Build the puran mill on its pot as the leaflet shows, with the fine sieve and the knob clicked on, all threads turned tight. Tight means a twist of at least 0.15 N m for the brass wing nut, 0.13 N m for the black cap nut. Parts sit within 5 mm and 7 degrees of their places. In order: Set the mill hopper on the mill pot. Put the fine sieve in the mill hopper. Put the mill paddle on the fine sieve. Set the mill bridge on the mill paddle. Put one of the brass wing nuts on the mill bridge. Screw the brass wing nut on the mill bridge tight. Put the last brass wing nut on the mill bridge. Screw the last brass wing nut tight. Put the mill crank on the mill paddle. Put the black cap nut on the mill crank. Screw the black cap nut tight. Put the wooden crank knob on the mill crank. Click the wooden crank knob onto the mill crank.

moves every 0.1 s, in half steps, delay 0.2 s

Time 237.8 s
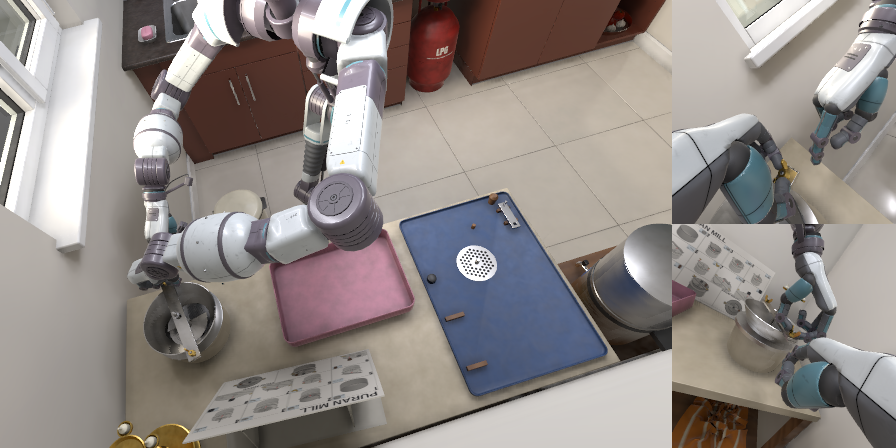C559 R347754381499597474496474403000t545596617i540636650m508550580e325725531 L356740348500600500598500482004t524459634i527425636m509446592e489653342

L496500502501562499500e469598523
L496502502501572499500i500501499e447582527
L496502502501588499500
L494502503500600497500i500502499
L496500504500610497500t500499500i500502499
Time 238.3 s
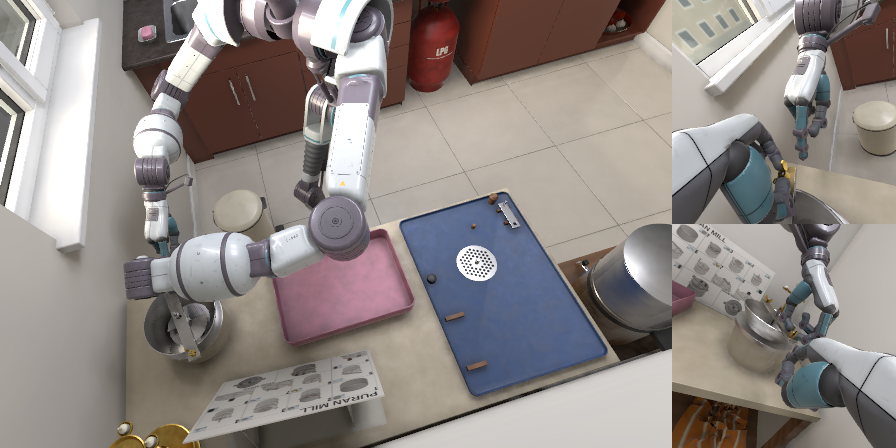C559 R347754381499597474496474403000t545596617i540636650m508550580e325725531 L356740348500600500576500435004t524459633i526424636m509446592e479675348

L496500504498618496500e357478543
L499500504500622494500
L497494503500596494500
L499488501498510496500e480486506
L498480496497426497500t500499499e574498466
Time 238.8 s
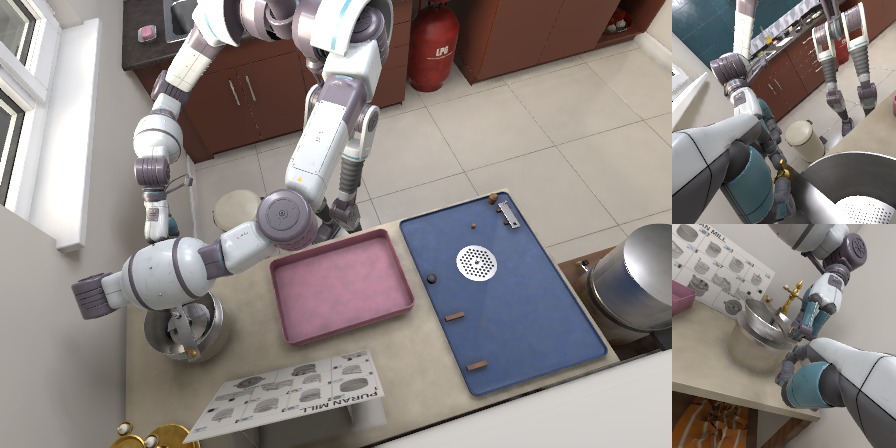C559 R347754381498597474496474403000t545596617i540636650m508550580e326725531 L355740349499600501488500401003t524458634i526424635m509446592e449672357

L505474491500386500500e626506449
L506478494503380503500t500500499i500499501e639510453
L504484496502386504500t500501500e635504460
L499488499502392504500e619476465
L500494500502404504500e595442469
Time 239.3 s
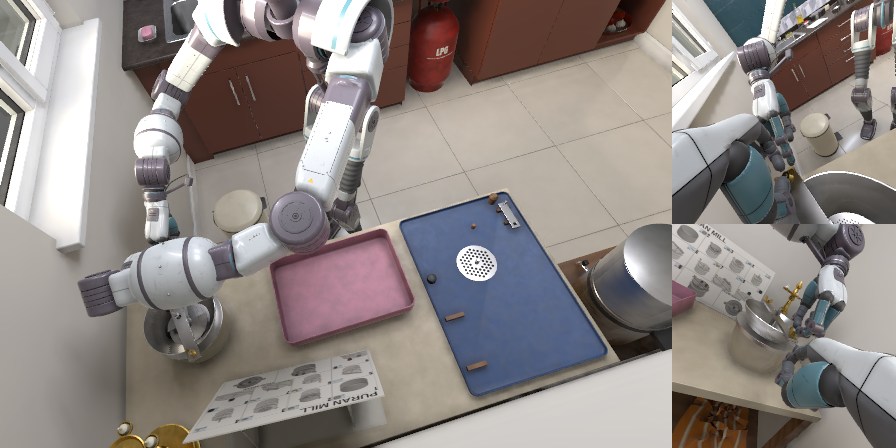C559 R347754380499597474496474403000t545596617i540636650m508550580e326725531 L355735347502600499560499420002t524458633i527425636m509446592e474672348

L501494499500420506500
L504498498500430506500e553450485
L504502501502434504500
L501498501500436503500e525448491
L501496501500440503500e514448494
